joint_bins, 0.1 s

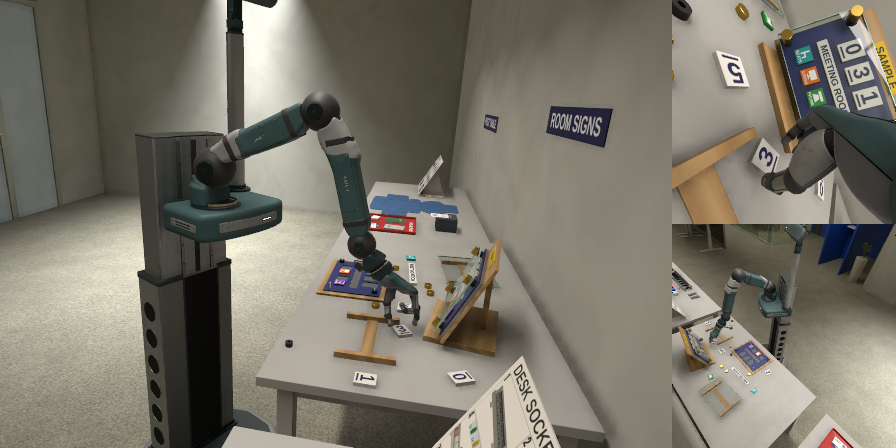R joints -23 54 111 -27 -30, 572 211 34, 25 -22 -94, 69 72 1, 33, tips 15 14 124, 15 80 125, 6 44 74. Torso joints 766. Base. Camera 1064 -755 606, -58 76 -28, 79 62 5

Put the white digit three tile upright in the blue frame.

127 132 128 120 115 89 128 128 128 128 128 128 128 128 128 128 128 128 128
